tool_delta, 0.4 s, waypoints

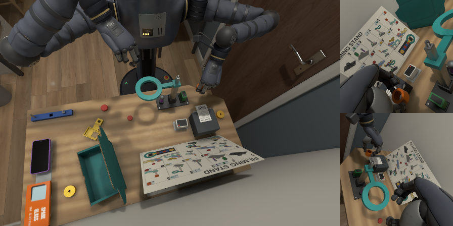R -94 451 378, -1 100 0, 81 1 -59, 33, tips 15 23 124, 24 71 125, 7 71 126, -10 40 66, -22 39 59. L 214 599 371, -2 100 -2, 26 3 97, 22, tips 15 -26 124, 24 -64 126, 6 -61 125, -10 -42 56, -22 -42 51. Base. Camera 784, 11 92 36, 99 -12 0

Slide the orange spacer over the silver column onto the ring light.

R500500500500500500499t500500500m500501500r500500500l500500499 L552486417500500500485t502483495i499509498m500507497r500499500l501501500 B500500500
